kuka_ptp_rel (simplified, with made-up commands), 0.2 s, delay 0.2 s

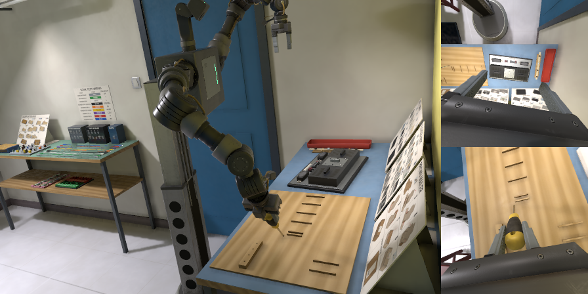R joints 76 73 -121 82 -31 31 -151, 412 -503 143, 12 53 -84, 97 -23 -1, 32. L joints 155 33 -128 110 -77 50 129, 429 291 626, 0 0 -100, 44 90 0, 110. Torso joints 936. Base. Camera 604 -1551 738, -28 91 -30, 96 25 -15

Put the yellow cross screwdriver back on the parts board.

R: PTP_REL {A1 -3.48, A2 -1.57, A3 -0.13, A4 -4.73, A5 2.94, A6 2.79, A7 -0.73}
R: GRIP(17.8)
L: PTP_REL {A1 0.12, A2 0.15, A3 0.02, A4 0.18, A5 -0.02, A6 0.00, A7 0.05}
